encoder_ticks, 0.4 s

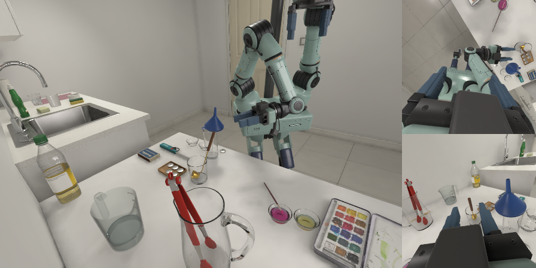R joints -27 36 -7 126 96 -103 -16, 313 -266 980, 18 -98 -10, -98 -18 0, 44. L joints -65 30 -27 46 -7 115 36, 295 -39 1252, 0 0 -100, 0 -100 0, 94. Torso joints 309. Camera 985 -413 1266, -90 -1 -43, 4 99 -10
1737,2460,1963,3486,3142,874,1868,44,1314,2391,1744,2566,1965,3352,2462,94,309

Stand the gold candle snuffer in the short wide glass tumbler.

done
